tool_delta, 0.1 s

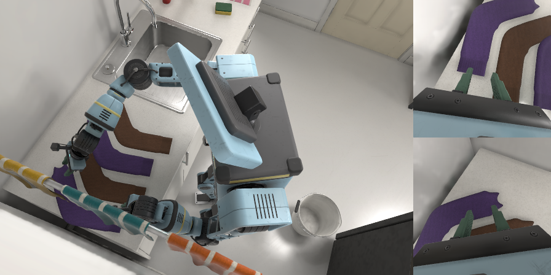R -478 1178 405, -57 79 -22, -34 2 94, 42. L -240 1197 232, -54 84 8, 15 0 99, 42. Base. Camera 2173, 7 90 43, 100 -7 0

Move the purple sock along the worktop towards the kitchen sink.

R507498537501499498500 L509484524499496501500 B500500500
